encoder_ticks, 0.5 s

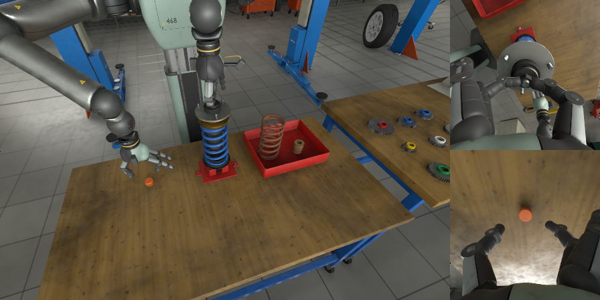R joints 88 50 -122 110 -58 -13 56, 429 -280 76, 0 0 -100, -1 100 0, 71, tips 0 -46 145, 23 103 129, 0 43 147, -23 102 129. L joints 132 5 -124 111 -49 29 -10, 444 0 333, 0 1 -100, 91 -41 -1, 13, tips 0 17 128, 23 -88 140, 0 -14 131, -23 -84 143. Torso joints 770. Base. Camera 990 -126 686, -67 20 -72, 30 95 -2
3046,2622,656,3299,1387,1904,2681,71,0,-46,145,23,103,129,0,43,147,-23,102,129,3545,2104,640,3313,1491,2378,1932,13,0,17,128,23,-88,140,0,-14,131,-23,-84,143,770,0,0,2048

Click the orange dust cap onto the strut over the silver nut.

3045,2622,656,3300,1388,1904,2681,71,0,-45,145,23,102,129,0,44,147,-23,102,129,3612,2061,559,3325,1616,2401,1246,0,0,-9,109,23,-82,143,0,24,92,-23,-80,144,771,0,0,2048
